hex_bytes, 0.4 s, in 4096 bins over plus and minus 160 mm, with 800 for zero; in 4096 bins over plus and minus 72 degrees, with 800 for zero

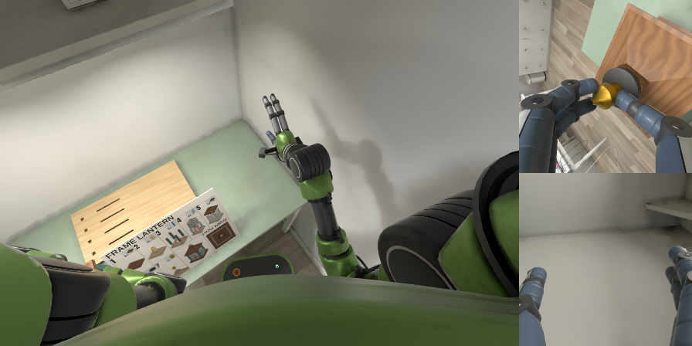R 32 532 444, -38 8 92, -3 -100 7, 126, tips 0 -75 146, 12 74 147, -12 74 147. L -617 740 -45, -35 76 -54, 42 64 64, 17, tips 0 18 144, 12 -16 146, -12 -16 146. Base. Head -8 64. Camera 1017, 0 90 44, 100 0 0

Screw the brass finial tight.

7FD8017FC8008008000008008008008008008008008008007C97F780F7FEB47BF0FA5800800800800800800800800800800800800800800
